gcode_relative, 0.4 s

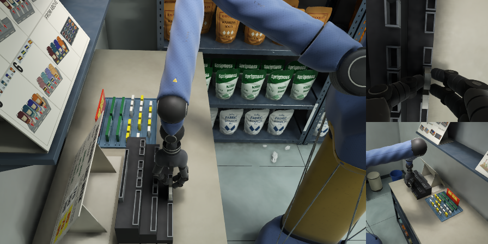R 316 -721 81, 0 0 -100, -35 94 0, 8, tips 0 -15 176, 15 15 178, -15 15 178. Base. Camera 947 -506 1037, -69 -20 -70, -32 95 5

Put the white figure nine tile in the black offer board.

G91 G1 X0.0 Y0.0 Z0.0 A0.0 B0.0 C0.0 S16.4
M100 (thumb) 0.0 -8.5 1.7
M100 (index) 0.0 8.9 1.5
M100 (middle) 0.0 8.1 1.6
